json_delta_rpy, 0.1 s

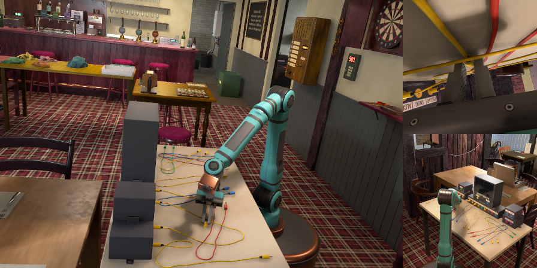R 603 445 18, 31 72 -62, -92 39 0, 12. Camera 1056 1527 767, -32 -89 -32, -95 30 12

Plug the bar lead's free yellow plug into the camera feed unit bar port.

{"arm": {"position": {"x": 0.9, "y": 0.1, "z": 5.5}, "rotation": {"roll": -0.3, "pitch": 0.2, "yaw": -0.5}, "grip": 0.00}}
